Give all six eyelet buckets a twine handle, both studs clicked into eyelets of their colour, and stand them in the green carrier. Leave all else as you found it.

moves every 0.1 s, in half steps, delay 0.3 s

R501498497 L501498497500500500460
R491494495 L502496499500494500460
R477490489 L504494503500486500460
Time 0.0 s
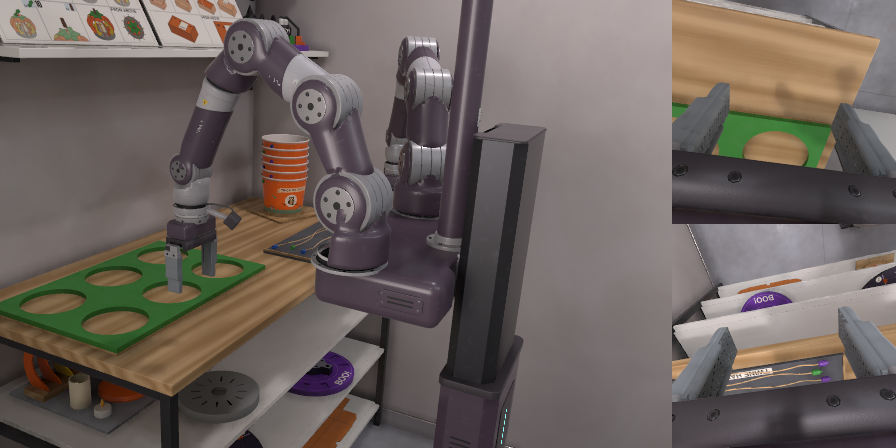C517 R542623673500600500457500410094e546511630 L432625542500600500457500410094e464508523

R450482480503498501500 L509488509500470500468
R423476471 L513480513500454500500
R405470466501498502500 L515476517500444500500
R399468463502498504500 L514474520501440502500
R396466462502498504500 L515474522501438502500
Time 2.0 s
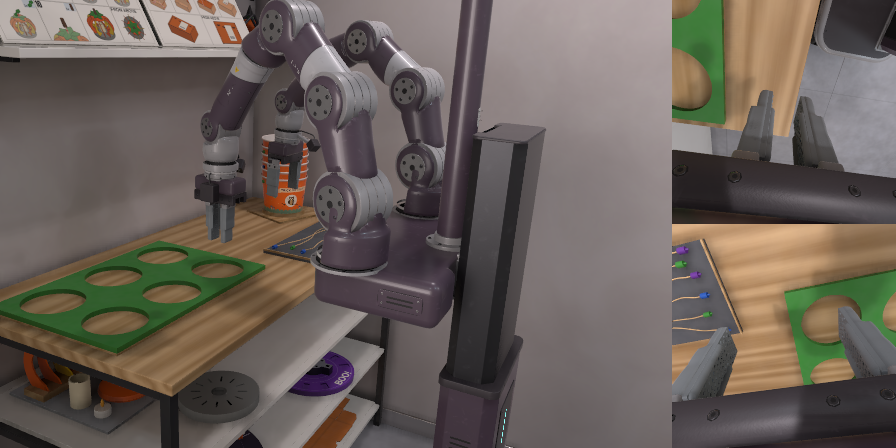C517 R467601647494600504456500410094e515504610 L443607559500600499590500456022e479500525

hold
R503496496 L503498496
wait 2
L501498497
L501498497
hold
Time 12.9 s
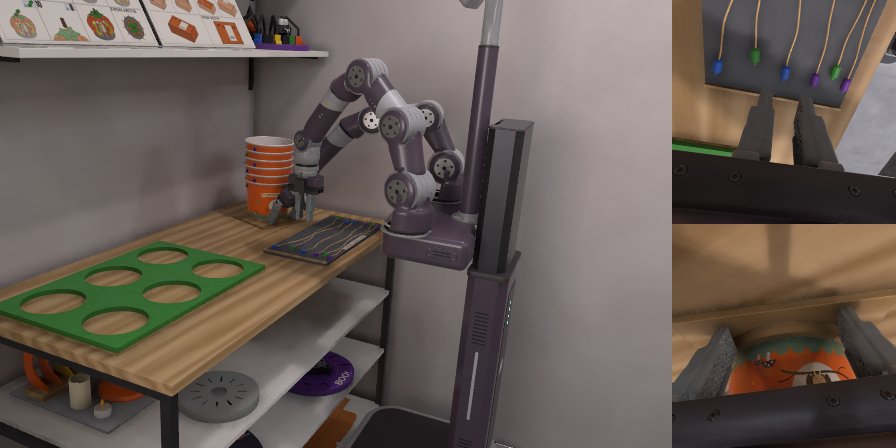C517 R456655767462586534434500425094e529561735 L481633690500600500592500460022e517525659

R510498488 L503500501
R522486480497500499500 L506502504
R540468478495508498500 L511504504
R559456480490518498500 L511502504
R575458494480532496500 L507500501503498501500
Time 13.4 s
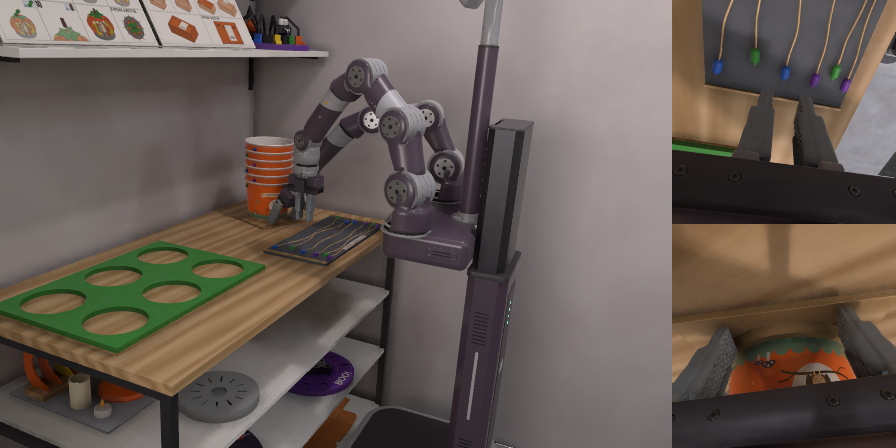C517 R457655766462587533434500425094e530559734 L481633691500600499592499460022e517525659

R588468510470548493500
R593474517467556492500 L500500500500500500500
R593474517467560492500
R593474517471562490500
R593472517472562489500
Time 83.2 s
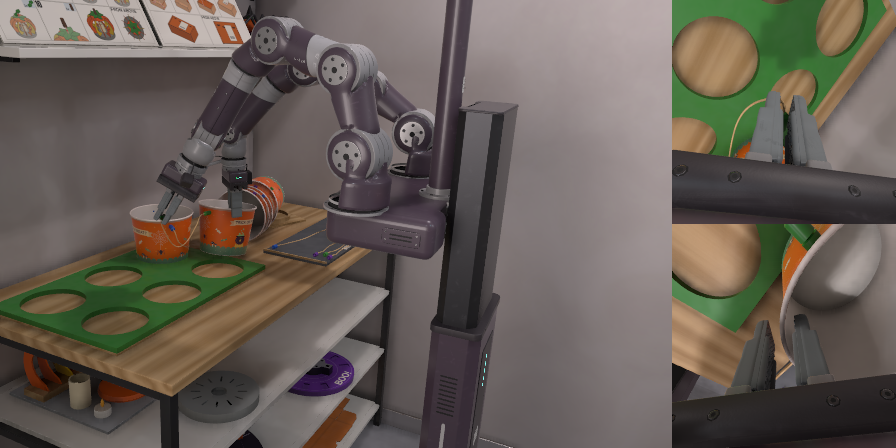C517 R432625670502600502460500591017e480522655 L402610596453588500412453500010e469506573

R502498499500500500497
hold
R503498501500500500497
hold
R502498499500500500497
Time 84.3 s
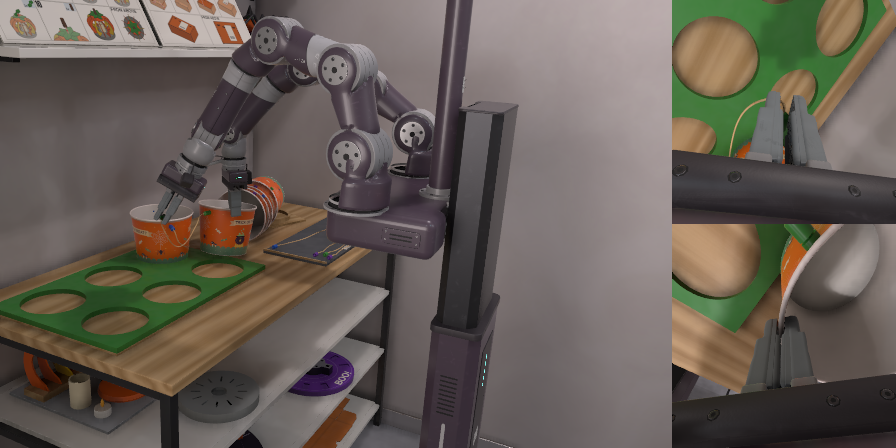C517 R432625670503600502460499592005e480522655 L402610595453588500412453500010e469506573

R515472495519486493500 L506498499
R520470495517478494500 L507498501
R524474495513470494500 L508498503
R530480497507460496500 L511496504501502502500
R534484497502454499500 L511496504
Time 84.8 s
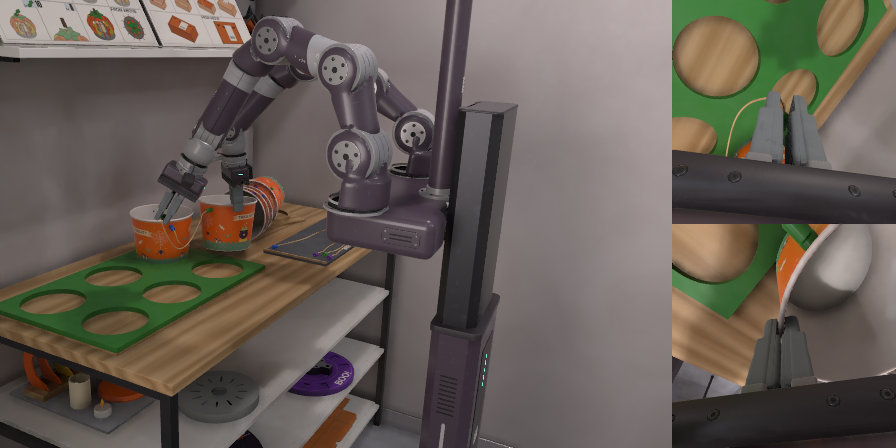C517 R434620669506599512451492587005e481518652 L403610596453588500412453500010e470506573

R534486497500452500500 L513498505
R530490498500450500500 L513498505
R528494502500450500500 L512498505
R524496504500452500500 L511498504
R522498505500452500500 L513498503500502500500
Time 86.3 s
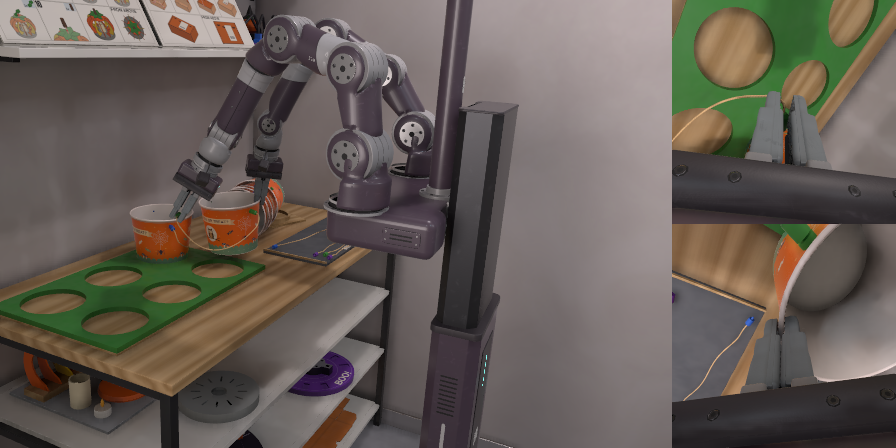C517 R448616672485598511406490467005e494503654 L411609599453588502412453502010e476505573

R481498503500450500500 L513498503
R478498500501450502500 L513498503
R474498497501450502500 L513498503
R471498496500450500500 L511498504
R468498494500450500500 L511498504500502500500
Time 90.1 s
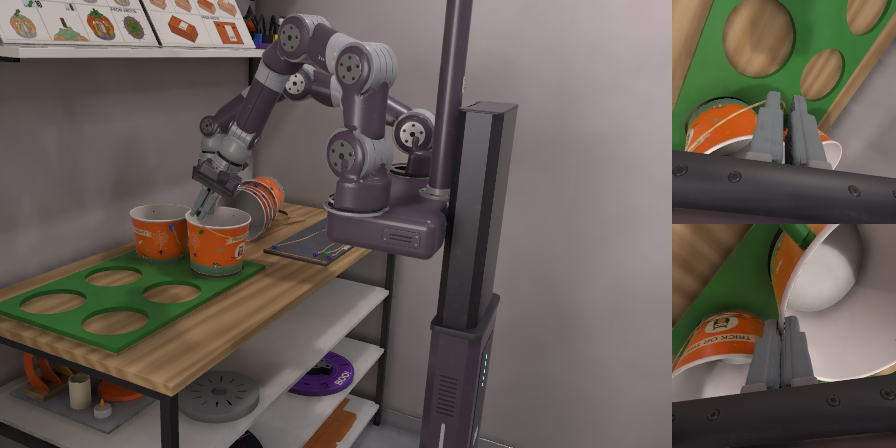C517 R415622658495598478553484416005e476531655 L421609604453588503412453505010e482504574

hold
R502502499
R502508499
R502510499
R502510499
R503508501
R504498498
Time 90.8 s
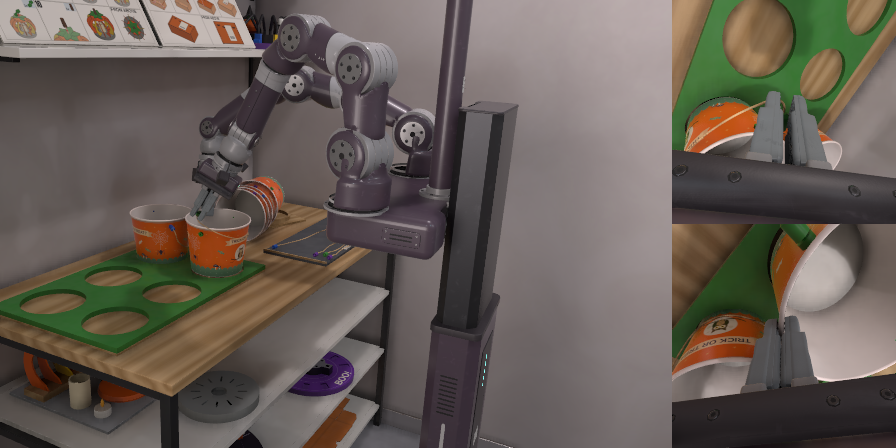C517 R415623658495598478553484416005e475533655 L421609604453588503412453505010e482504574

hold
hold
hold
hold
hold
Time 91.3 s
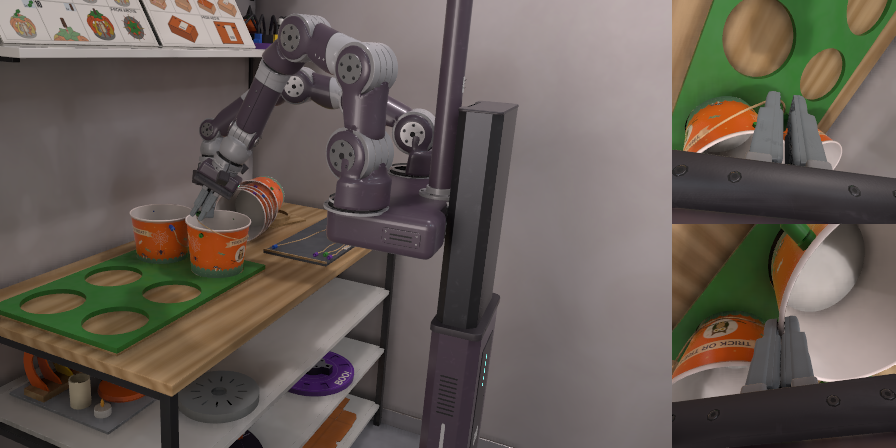C517 R415624658495598478553484416005e475533655 L421609604453588503412453505010e482504574

hold
R504498500
hold
R504502503
R504506503
R503508501
R500508500
R499508503
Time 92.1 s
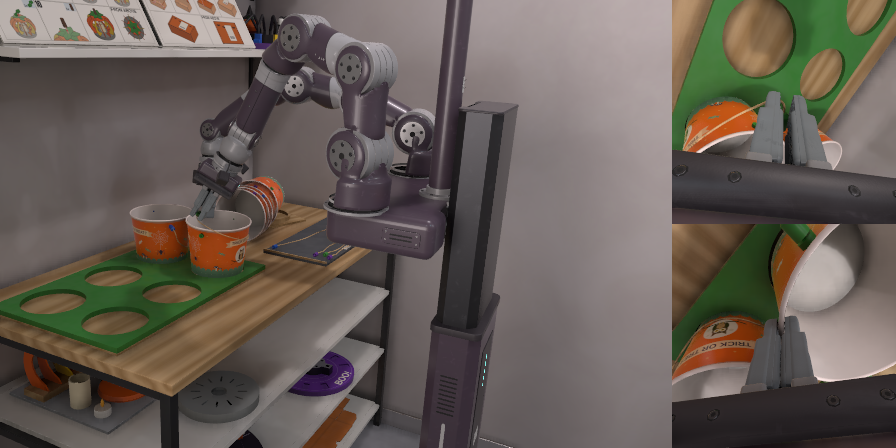C517 R415624658495598478553484416005e475533656 L421609604453588503412453505010e482504574

R499508503
R501510502
R502508499
R504496498
hold
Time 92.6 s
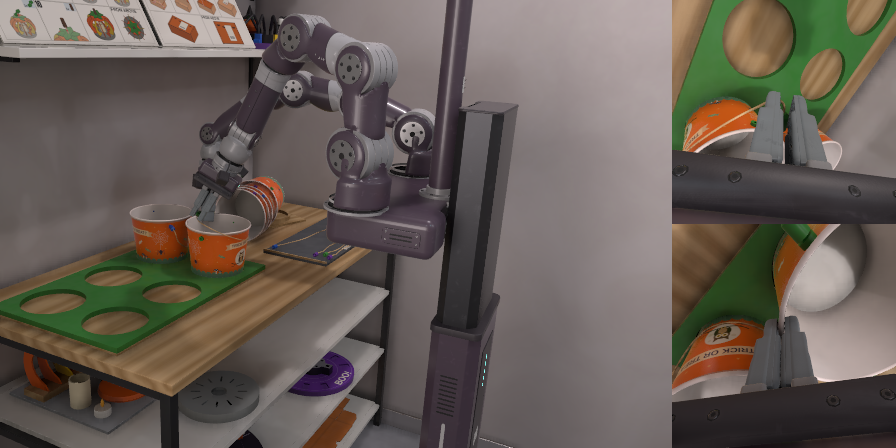C517 R414627659495598478553484416005e474536656 L421609604453588503412453505010e482504574

hold
hold
hold
hold
R504498498500500500523
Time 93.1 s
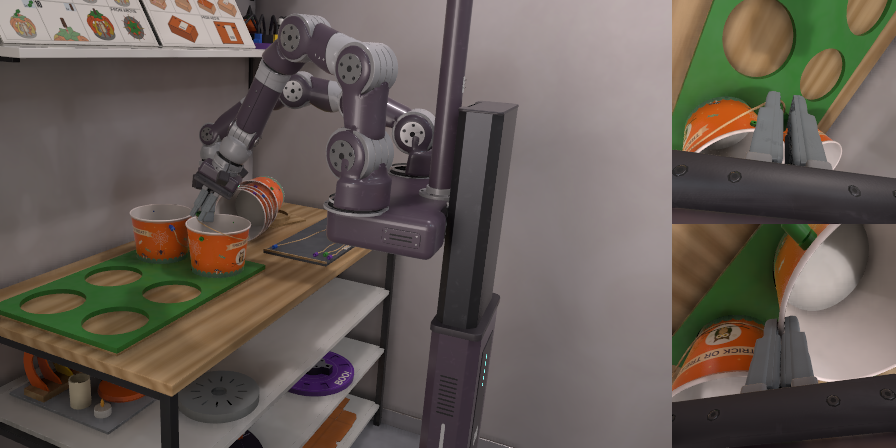C517 R414627659495598478553484416005e475536656 L421609604453588503412453505010e482504574

hold
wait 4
R503494501
R502484504502500504500
R501472506504500509500
R503456510506500513500
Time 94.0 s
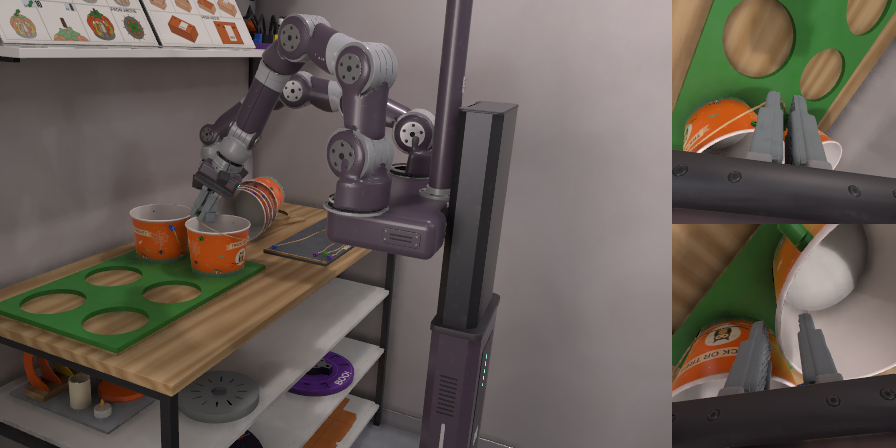C517 R414627659495598478553484416028e475535656 L421609604453588503412453505010e482504574

R501440515508498516500
R500432518510496520500
R495426522514490524500
R488420530523478533500
R485414537532468538500
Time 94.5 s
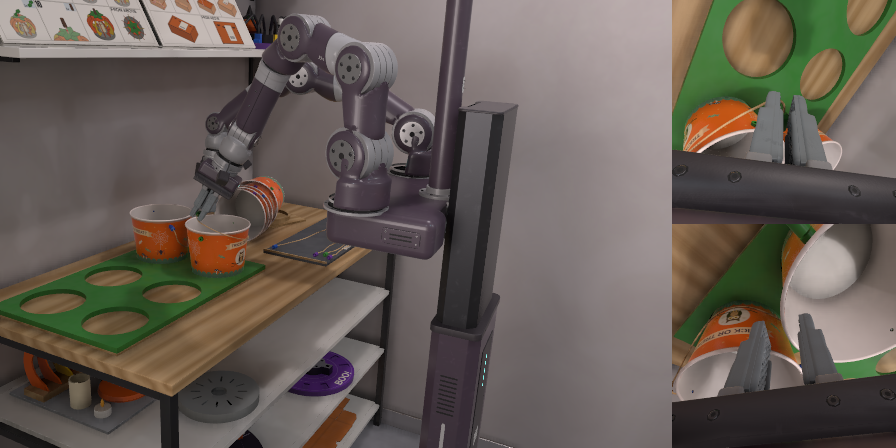C517 R414616662484597483555494416028e480521656 L421609604453588503412453505010e482504574

R484412539538464537500
R482410540542464535500
R482410540545466533500
R485416537544470530500
R490432529536478523500
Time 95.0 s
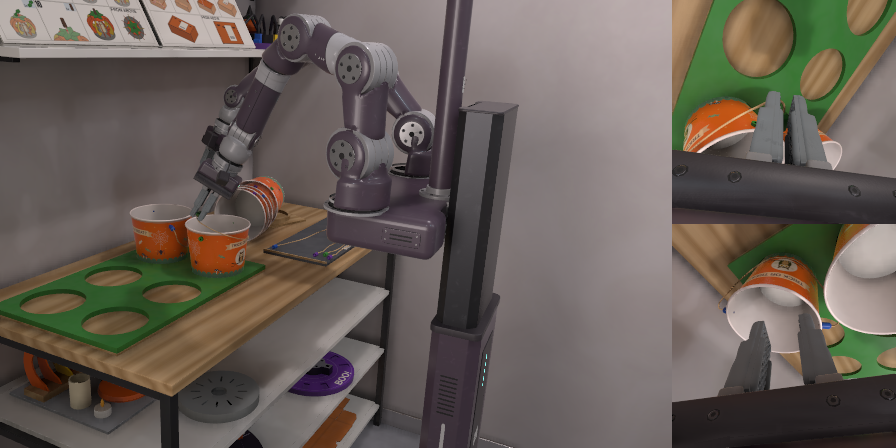C517 R411596670459591498568530433028e490506654 L421609604453588503412453505010e482504574

R495454521525486514500
R497478508
R501494502504498503500
R502500499
hold
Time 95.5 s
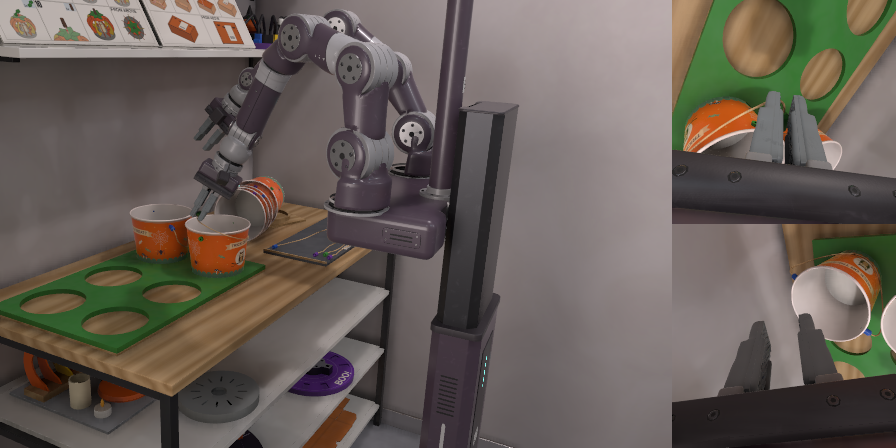C517 R407576679436575515569565468028e500497652 L421609604453588503412453505010e482504574

L502498499
L500498500 B499500500
L497498499 B497500500
L494498501 B496499500
L492498502 B495499500
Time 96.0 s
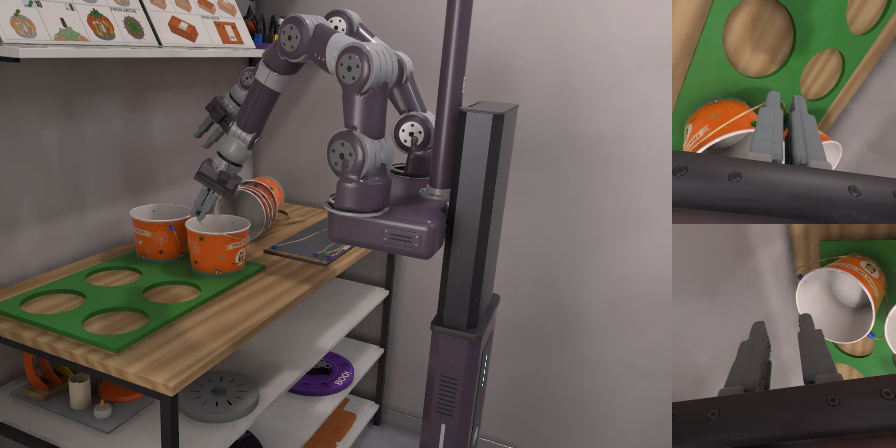C517 R406577679435575515569566469028e500497652 L421609604453588503412453505010e482504574

L490498503 B493499500
R502498499 L487498504 B492499500
L484496504 B491499500
L484498504 B490499500
L479498503 B488498500
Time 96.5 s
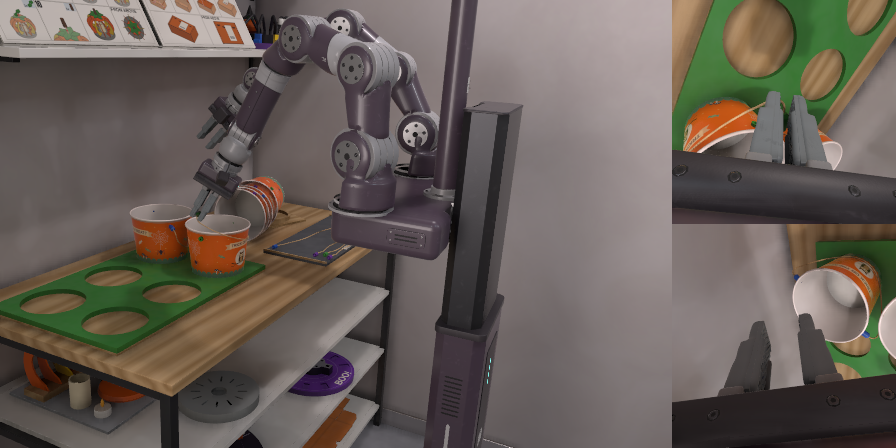C517 R410577678435575515569566469028e503497651 L421609604453588503412453505010e483504574

L478498504 B487498500
L477496507 B487498500
L475496508 B486498500
L472498507 B485498500
L471498505 B484498500
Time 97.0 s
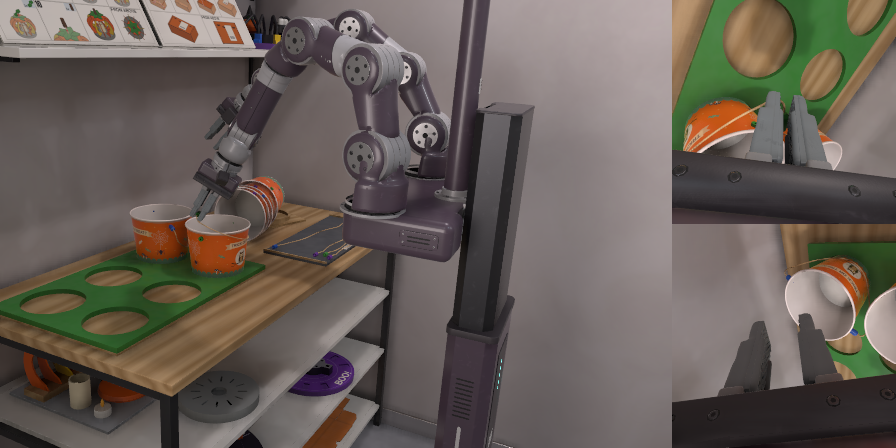C517 R416576677435575515568566469028e510497650 L421609604453588503412453505010e485505574

L471498505 B484497500
L472498507 B484497500
L473496509 B484498500
L470498508 B483498500
L470498506 B484498500
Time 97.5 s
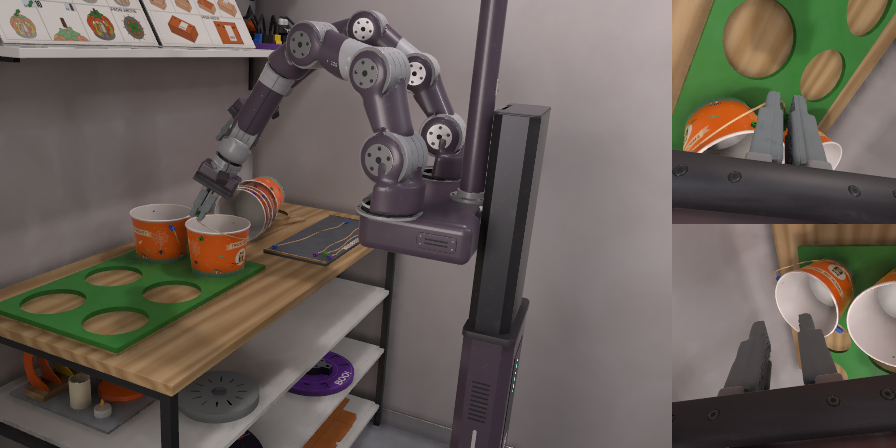C517 R424576674435575515568566469028e518497647 L421609604453588503412453505010e487507575

L470498506 B484498500
L470496508 B484498500
L474498506 B484497500
L476496505 B486497500
L477498507 B486498500
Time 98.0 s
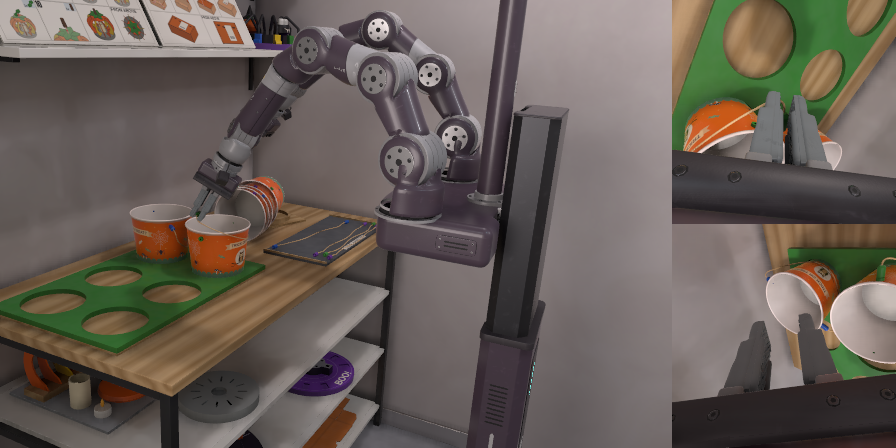C517 R433576672435575515569566469028e527497645 L421609604453588503412453505010e490510574

L477500507 B487498500
L478498504500500500500 B488498500
L479496503 B489499500
L482498504 B490499500
L486498503 B491499500
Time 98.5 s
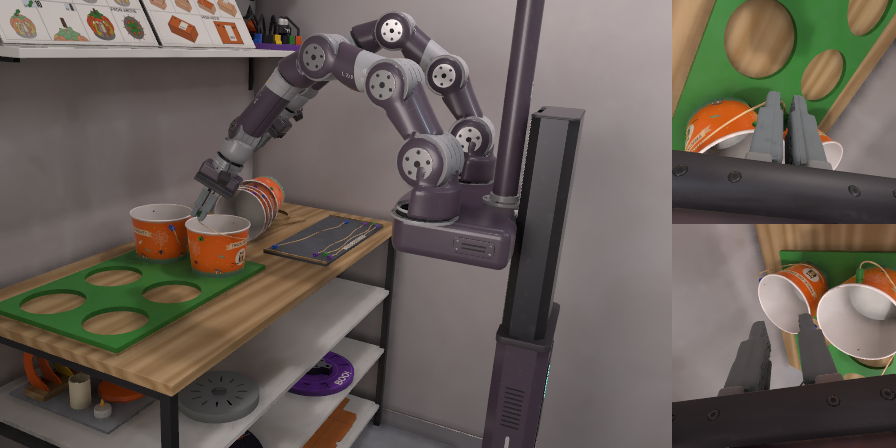C517 R440576670435575515569566469028e533497643 L422609604453588503412453505010e493512574

L488498504 B492499500
L490498503 B493499500
L492498502 B495499500
L496498500 B497499500
L496498502 B498499500
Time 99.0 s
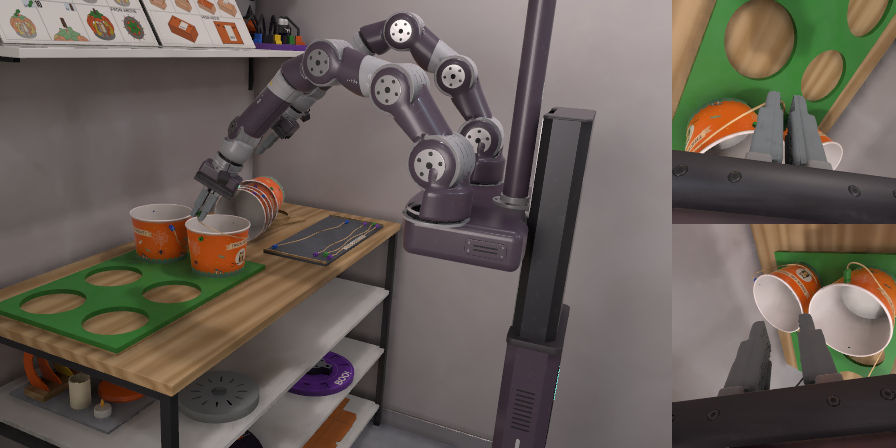C517 R445576669435575515569566469028e539497642 L422609604453588503412453505010e495515573

L498498501
hold
hold
hold
hold
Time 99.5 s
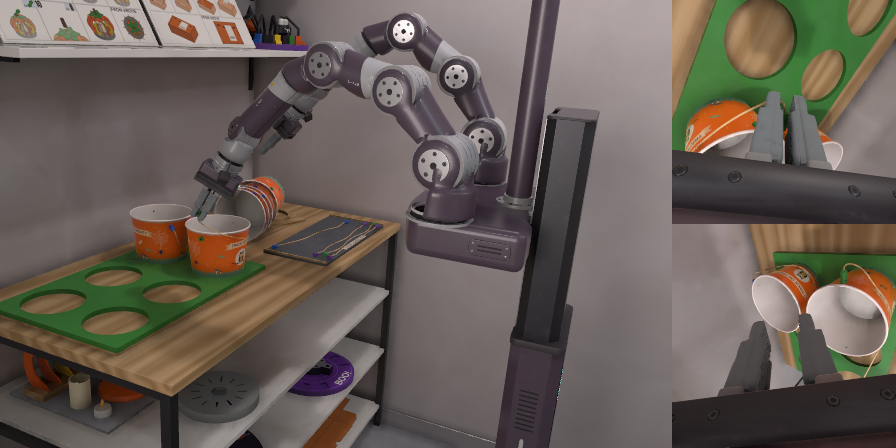C517 R446576669435575515569566469028e540497642 L421609604453588503412453505010e496516573

R502504499 L502496499
R502510499e498514501 Le502506499
R502514499e498520501 Le504510498
R502518499e500524500 Le505512497
R502522499e498528501 Le505512497
R504526498e498532501 Le507516496
R504530498e498534501 Le507518496
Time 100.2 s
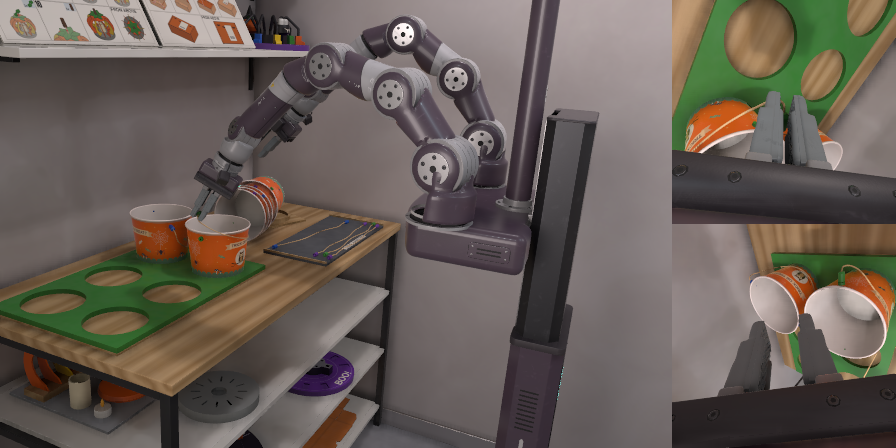C517 R446579669435575515569566468028e540499642 L421609604453588503412453505010e497516572

R502532499e498536501 L504496498e507518496
R502536499e496540502 Le507518496
R503540501e496540502 Le507520496
R503540501e495540503 Le507522496
R502538499e496540502 Le507522496
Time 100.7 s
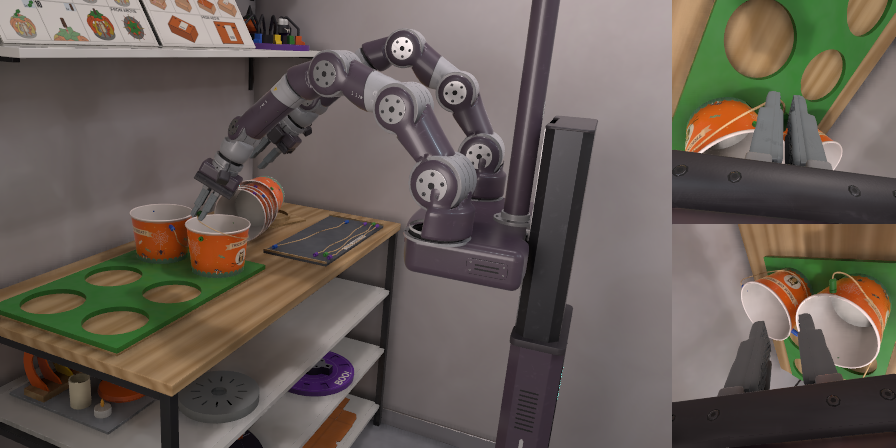C517 R446588669435575515569566469028e539510642 L422609604453588503412453505010e499521571

R504536498e498538501 Le507524496
R504532498e498536501 Le507524496
R502532499e498536501 Le505524497
R502532499e496538502 Le505524497
R502532499e498536501 Le505524497
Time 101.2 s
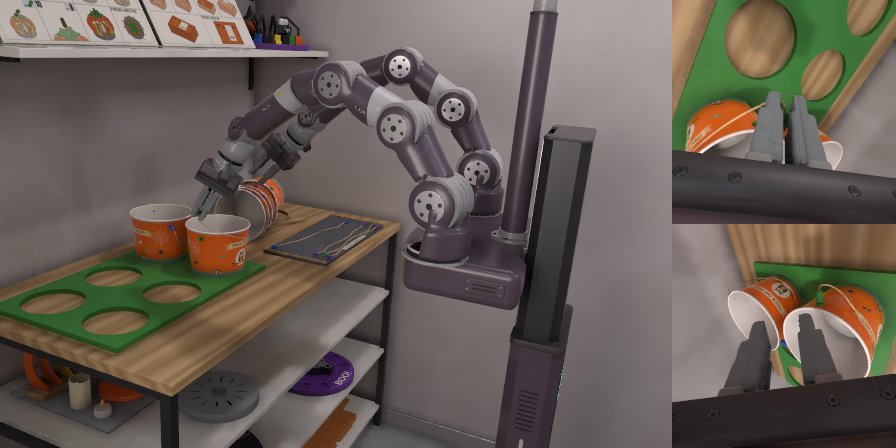C517 R446598669435575515569566469028e539518642 L422609604453588503412453505010e501525570

R502530499e498536501 Le505524497
R502530499e498534501 Le505524497
R502528499e498532501 Le505524497
R502524499e500530500 L502500499e504524498
R504520498e502528499 Le504524498
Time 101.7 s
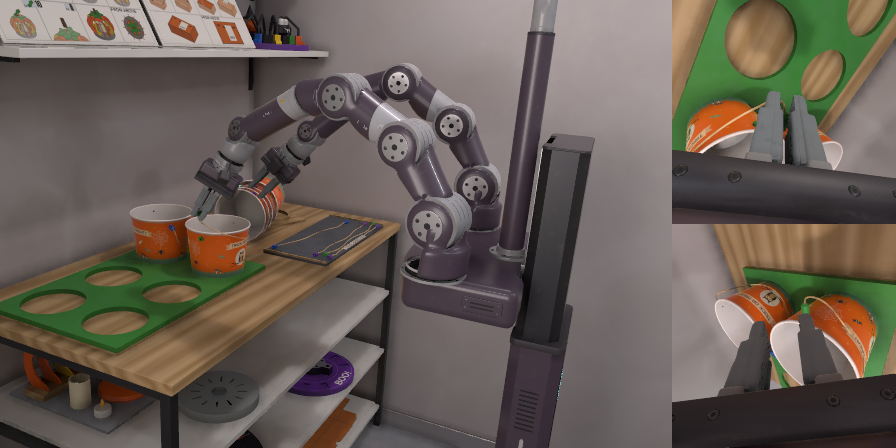C517 R446609669435575515569566468028e539529642 L421609604453588503412453505010e504532568

R502514499e502522499 Le502520499
R502508499e498514501 Le500514500
Re498508501 Le498506501
hold
hold
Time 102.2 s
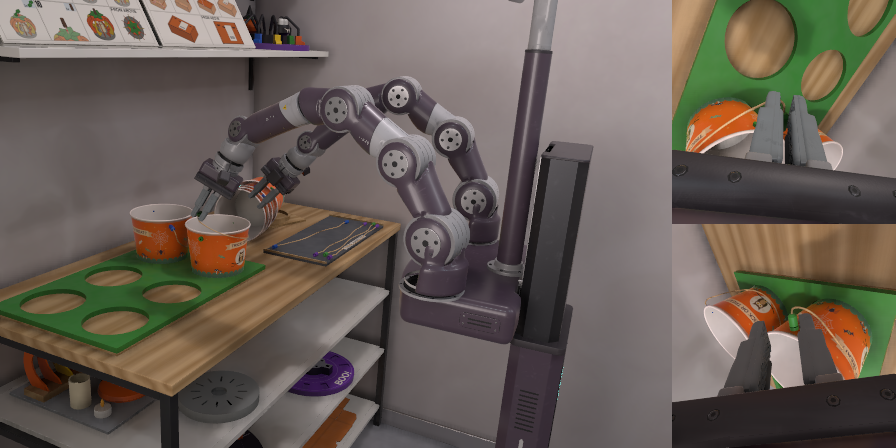C517 R446615669435575515568566469028e540535642 L421609604453588503412453505010e505537567

L504500498
hold
L505504502503504501500
L508510507506512504500
L514518515510522506500
L519526524514532511500
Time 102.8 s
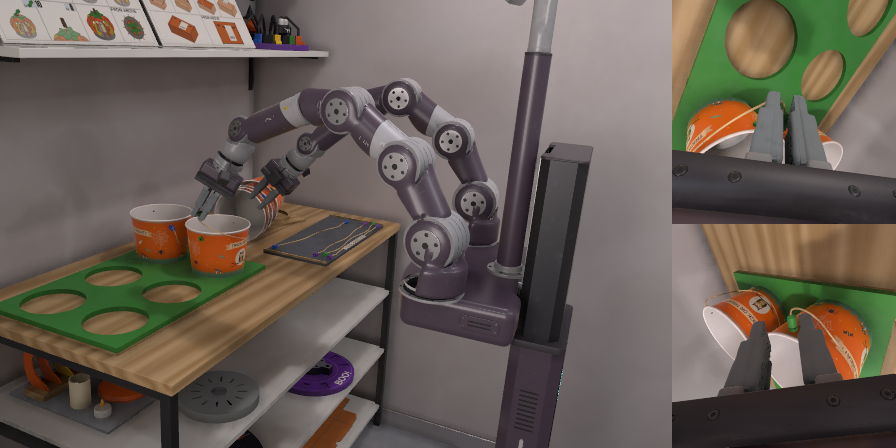C517 R446615669435575515569566469028e540535642 L422610604453588504412452506010e506537567

L515528526515530513500
L506526526513524513500
L491520527511516513500
L478514527506506513500
L476512523504500512500
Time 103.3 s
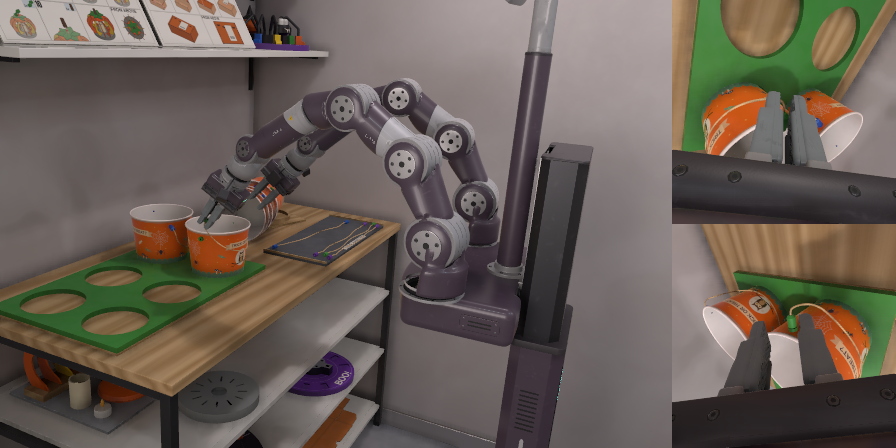C517 R446615669435575515569566469028e540535642 L425615610448582523419444519010e508535564

L482508518504498509500
L491502509503500505500
hold
L502498499501500502500
hold
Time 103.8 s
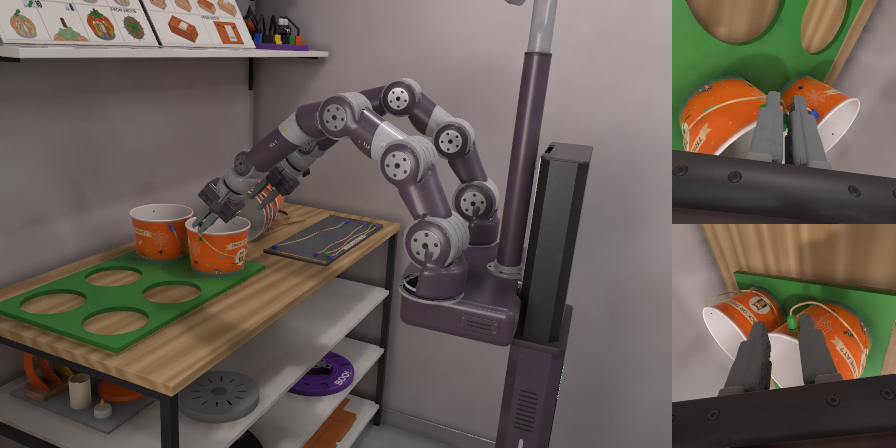C517 R446615669435575515569566469028e540535642 L419620616442576530426436519010e505540567

hold
R500502500
R492510497 L499498498
R484520495 L496498500
R475532495500502500500 L494498501
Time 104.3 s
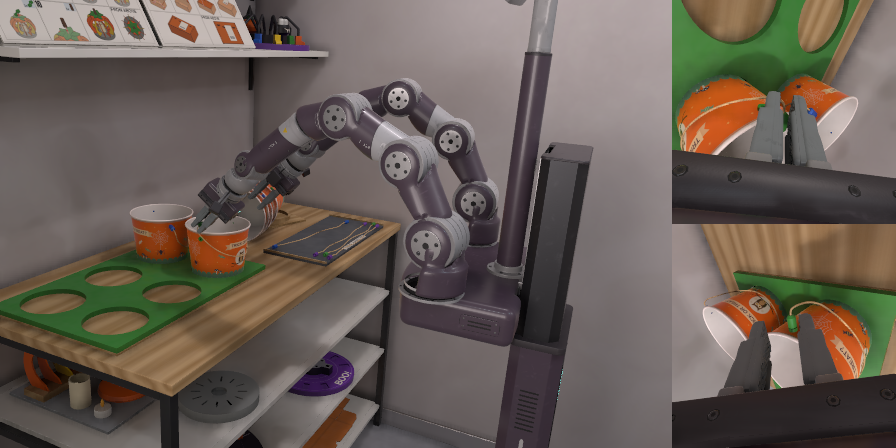C517 R446615669435575515569566469028e539536642 L419619616441575530427435519010e504540567

R469540495 L492496502
R468538494 L492496502500502500500
R474530493 L494496501
R480522496 L498496501
R484518499 L500496500
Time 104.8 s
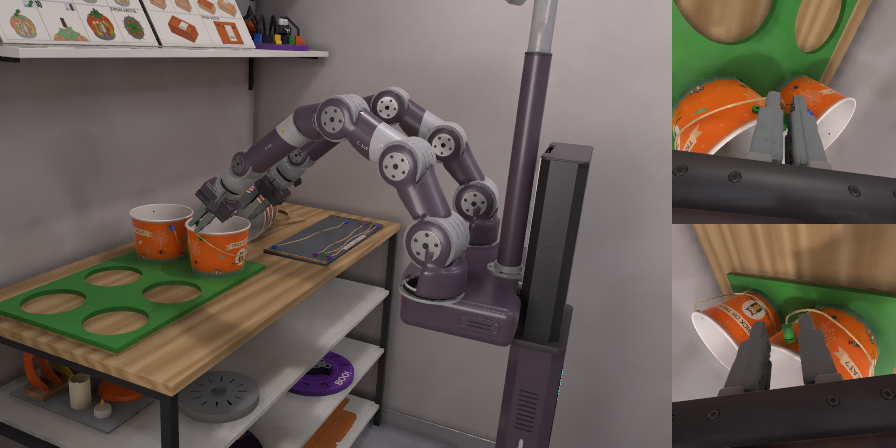C517 R439623668436575516569565468028e533541642 L417619616441575530427435519010e503541567

R488514499 L498496501
R491510500
hold
hold
hold
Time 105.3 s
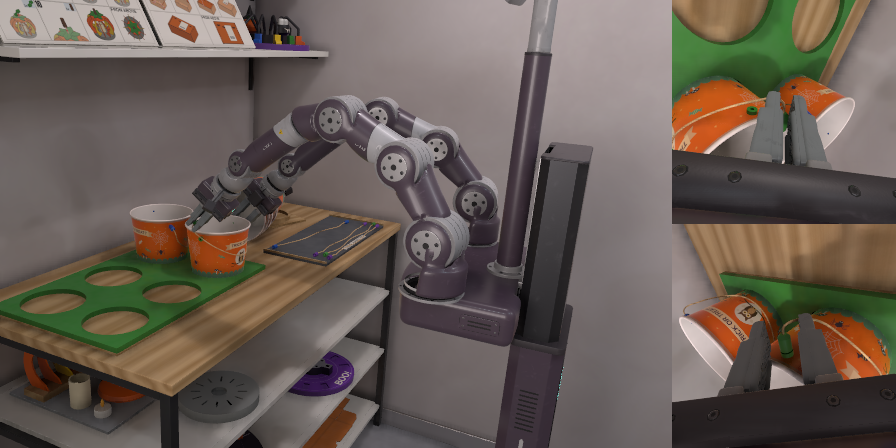C517 R434629667436575516569565468028e528548643 L416619617441575530427435520010e502541567

hold
R501498497
hold
R499498498
hold
hold
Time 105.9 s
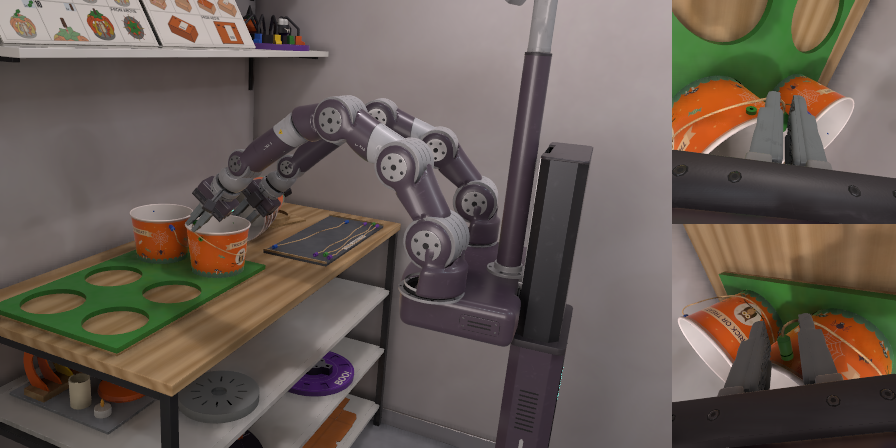C517 R433630667436575516568565468028e527549643 L416619617441575530427435520010e502542568

hold
R504498498500502500472
hold
hold
hold
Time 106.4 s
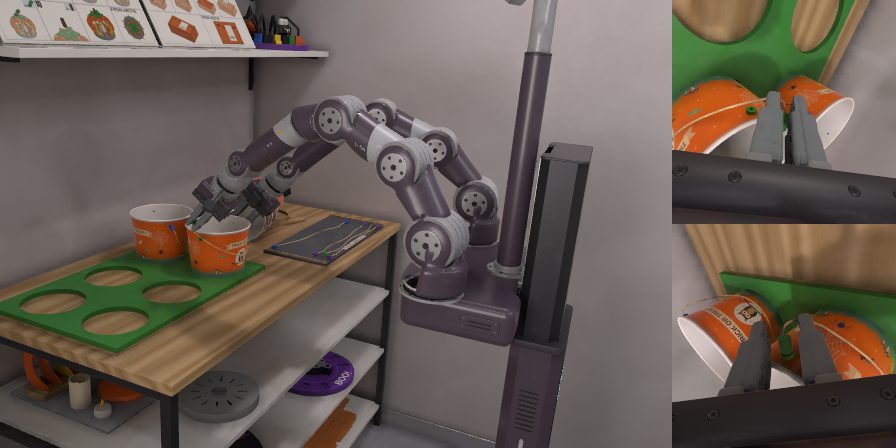C517 R433630667436575516568565467013e527549642 L416619617441575530427435520010e502542568

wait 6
L506494499
L510490497500502500500
hold
L504496498
hold
hold
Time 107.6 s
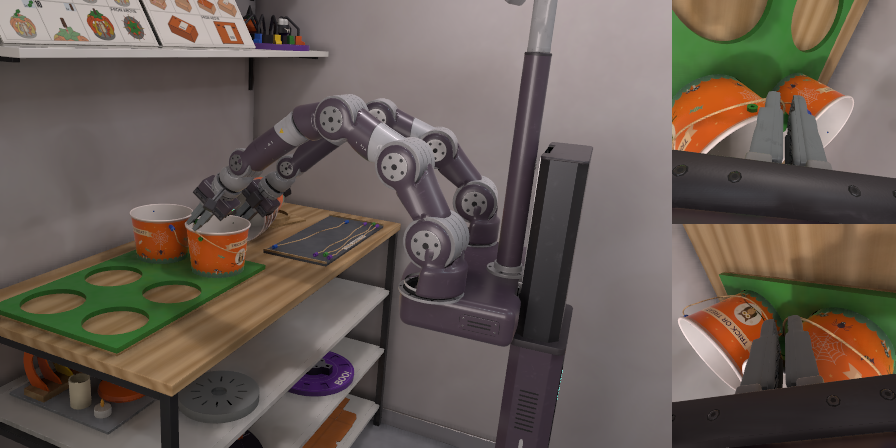C517 R433630667436575516568565467010e527549642 L416618616442575531427435520010e503540567

L498504501
L496508502
L498506501498498501500
hold
L502496499500500500500
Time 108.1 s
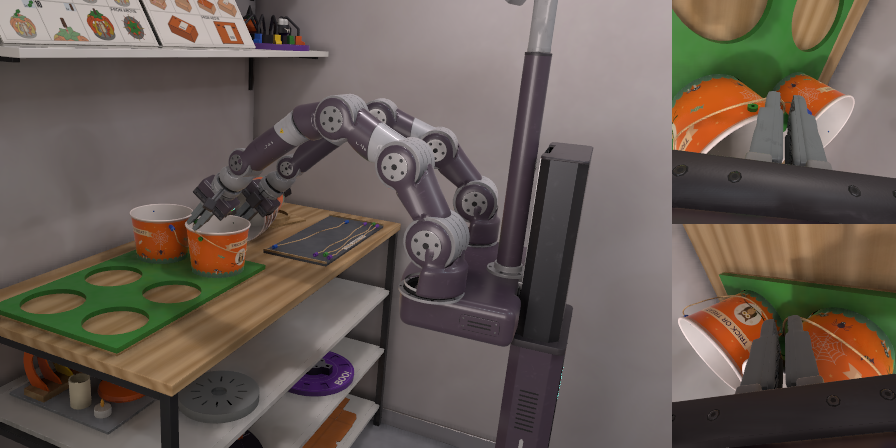C517 R433630667436575516568565467010e527549642 L416618617442575531427435520010e503541567

L502496499
hold
hold
L500498496
L500498491
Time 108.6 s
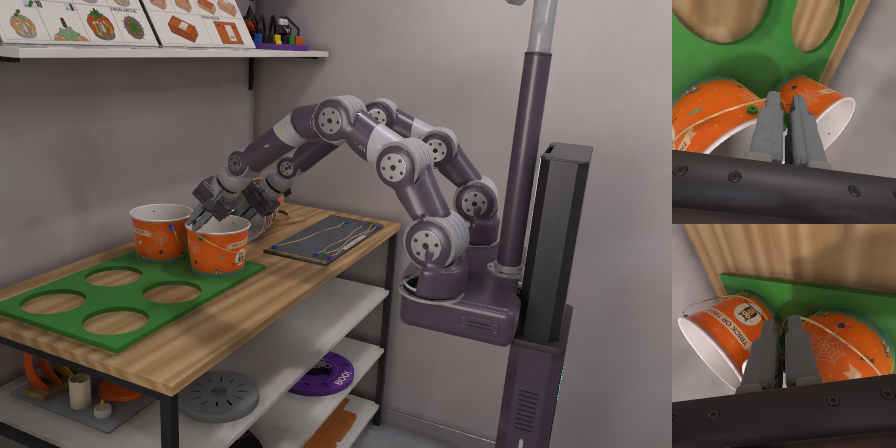C517 R433630667436575516568565467010e527549642 L416619617442575530427435520010e502542568

L500500491
hold
L502498499
hold
L503502501
L506524504503500501500
